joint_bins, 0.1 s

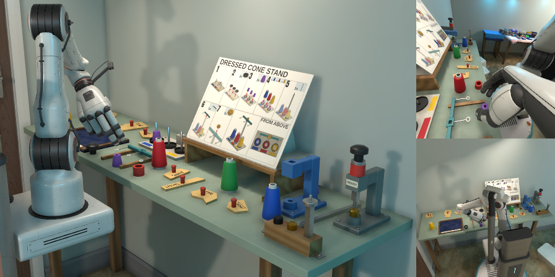R joints -54 4 118 -64 116 148, 369 171 903, 38 -20 -90, -46 -89 0, 46, tips 22 33 176, 34 100 178, 9 100 178, -14 57 94, -30 56 84. Torso joints 376. Base. Camera -618 -1506 1490, 61 74 -30, 77 -64 0

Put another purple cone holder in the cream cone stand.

128 129 131 132 123 134 85 128 128 128 128 128 128 128 128 128 128 128 128 128 128 128 128 128 128 128
